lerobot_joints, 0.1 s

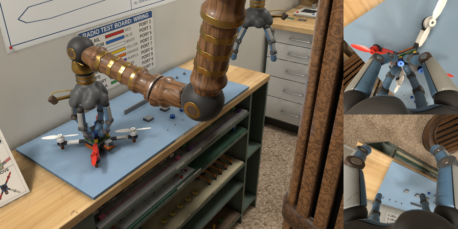R joints 71 46 -89 105 47 -101 -60, 602 -353 1061, 0 0 -100, 0 100 0, 195, tips 0 -110 179, 109 0 179, 0 109 179, -109 0 179. L joints -19 11 41 97 -7 -105 -166, 577 389 955, 0 0 -100, 79 61 0, 26, tips 0 23 179, 23 0 179, 0 -22 179, -23 0 179. Torso joints 631. Base. Camera -449 736 1598, 73 -47 -49, -55 -83 -3
{"right_j1.pos": 70.6, "right_j2.pos": 45.7, "right_j3.pos": -89.2, "right_j4.pos": 104.8, "right_j5.pos": 46.7, "right_j6.pos": -100.7, "right_j7.pos": -60.4, "right_grip.pos": 100, "right_thumb_x.pos": 0.0, "right_thumb_y.pos": -109.6, "right_thumb_z.pos": 178.9, "right_index_x.pos": 109.4, "right_index_y.pos": 0.0, "right_index_z.pos": 179.0, "right_middle_x.pos": 0.0, "right_middle_y.pos": 109.4, "right_middle_z.pos": 179.0, "right_ring_x.pos": -109.4, "right_ring_y.pos": 0.0, "right_ring_z.pos": 179.0, "left_j1.pos": -19.0, "left_j2.pos": 10.7, "left_j3.pos": 41.5, "left_j4.pos": 96.6, "left_j5.pos": -7.1, "left_j6.pos": -104.6, "left_j7.pos": -166.0, "left_grip.pos": 13, "left_thumb_x.pos": 0.0, "left_thumb_y.pos": 23.4, "left_thumb_z.pos": 179.0, "left_index_x.pos": 22.6, "left_index_y.pos": -0.1, "left_index_z.pos": 179.2, "left_middle_x.pos": -0.1, "left_middle_y.pos": -22.3, "left_middle_z.pos": 178.6, "left_ring_x.pos": -22.8, "left_ring_y.pos": 0.4, "left_ring_z.pos": 179.4, "t1.pos": 630.9, "forward.pos": 0.0, "left.pos": 0.0, "turn_left.pos": 0.0}

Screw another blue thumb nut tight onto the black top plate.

{"right_j1.pos": 70.6, "right_j2.pos": 45.7, "right_j3.pos": -89.2, "right_j4.pos": 104.8, "right_j5.pos": 46.7, "right_j6.pos": -100.7, "right_j7.pos": -60.4, "right_grip.pos": 100, "right_thumb_x.pos": 0.0, "right_thumb_y.pos": -109.6, "right_thumb_z.pos": 178.9, "right_index_x.pos": 109.4, "right_index_y.pos": 0.0, "right_index_z.pos": 179.0, "right_middle_x.pos": 0.0, "right_middle_y.pos": 109.4, "right_middle_z.pos": 179.0, "right_ring_x.pos": -109.4, "right_ring_y.pos": 0.0, "right_ring_z.pos": 179.0, "left_j1.pos": -19.8, "left_j2.pos": 10.5, "left_j3.pos": 42.5, "left_j4.pos": 97.0, "left_j5.pos": -6.8, "left_j6.pos": -104.3, "left_j7.pos": -156.6, "left_grip.pos": 14, "left_thumb_x.pos": 0.0, "left_thumb_y.pos": 23.8, "left_thumb_z.pos": 179.0, "left_index_x.pos": 23.4, "left_index_y.pos": -0.1, "left_index_z.pos": 179.3, "left_middle_x.pos": -0.1, "left_middle_y.pos": -23.1, "left_middle_z.pos": 178.7, "left_ring_x.pos": -23.6, "left_ring_y.pos": 0.4, "left_ring_z.pos": 179.5, "t1.pos": 630.9, "forward.pos": -0.1, "left.pos": 0.1, "turn_left.pos": 0.0}
